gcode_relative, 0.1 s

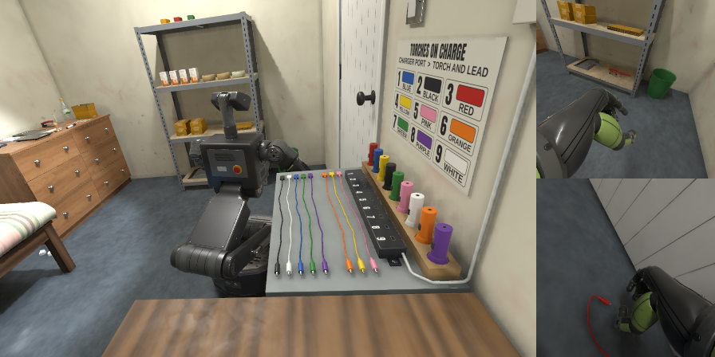R 137 -426 79, -4 -9 -100, 76 -65 3, 17, tips 17 24 106, 17 70 108, 7 43 74, -10 40 66, -21 39 59. L 544 84 541, 56 -40 -73, -59 -81 -1, 20, tips 15 -23 124, 15 -71 125, 7 -43 74, -10 -40 66, -22 -39 59. Base. Camera -1098 -627 1241, 83 34 -44, 33 -94 -11

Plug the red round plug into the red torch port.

T1 G91 G1 X0.1 Y0.1 Z-3.7 A0.0 B0.0 C0.0 S18.1
T2 G91 G1 X0.1 Y0.0 Z-3.7 A0.0 B0.0 C0.0 S19.4
